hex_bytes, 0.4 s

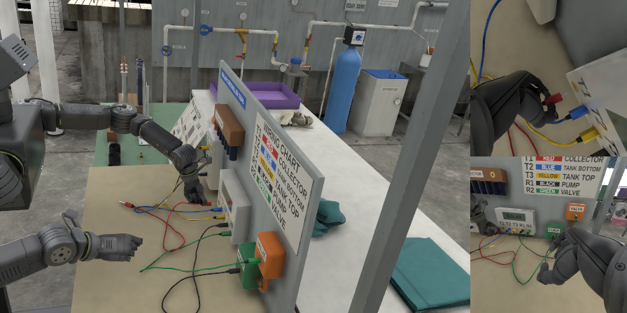R -210 689 786, 13 74 66, 98 -21 5, 15, tips 14 20 91, 14 59 91, 6 36 62, -8 34 55, -18 33 50. L -29 809 1161, 52 65 -55, 18 -71 -68, 4, tips 15 -26 91, 16 -48 91, 6 -38 52, -8 -36 47, -18 -35 43. Base. Camera 879, 4 46 89, 100 -10 0

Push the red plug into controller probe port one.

800800800800800800D0A8008008008008008008008008008008008008008008008317F480280586B7C9FFF800800800800800800800800800800800800800800800800800800
